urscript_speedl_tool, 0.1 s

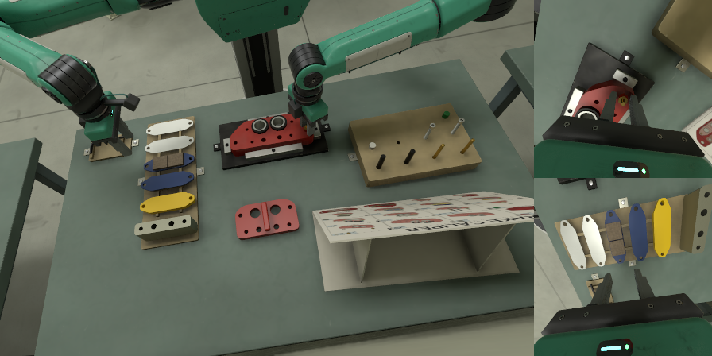R -413 588 418, 0 100 0, 14 0 -99, 41. L 33 679 497, 0 100 0, 47 0 -88, 24. Base. Camera 1541, -10 89 45, 99 11 0

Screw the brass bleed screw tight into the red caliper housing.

speedl(in_tool([0.000, 0.000, 0.000, 0.00, 0.00, 0.00]), a=5) # right
rq_move(160) # right
speedl(in_tool([0.001, 0.004, 0.000, 0.01, 0.01, -0.12]), a=5) # left
rq_move(198) # left
set_base([0.000, 0.000, 0.00])
